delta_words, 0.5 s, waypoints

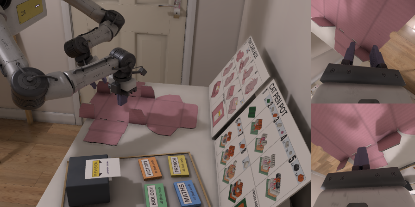R -111 593 1024, -3 100 6, 81 6 -58, 0. L -223 592 1174, 48 88 -5, -87 47 -12, 40. Base. Camera 1473, 1 51 86, 100 -3 0

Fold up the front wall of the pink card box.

R left 14 down 38 away 18 tipnear 3 ccw 25 tipright 2 open 1 L left 39 down 23 near 4 tipaway 5 cw 15 tipright 7
